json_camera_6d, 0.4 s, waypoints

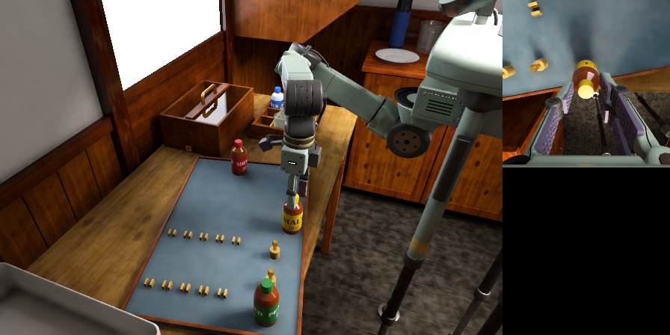R 100 64 827, 1 80 60, 36 -56 75, 36. Base. Camera 665, -1 -80 -59
{"arm": {"position": [0.100, 0.064, 0.827], "rotation": [-0.933, -0.206, 0.294, 0.359, -0.560, 0.747], "gripper": 0.036}, "base": [0.000, 0.000, 0.000]}

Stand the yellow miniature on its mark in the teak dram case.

{"arm": {"position": [0.100, 0.064, 0.827], "rotation": [-0.936, -0.199, 0.289, 0.351, -0.555, 0.754], "gripper": 0.014}, "base": [0.000, 0.000, 0.000]}
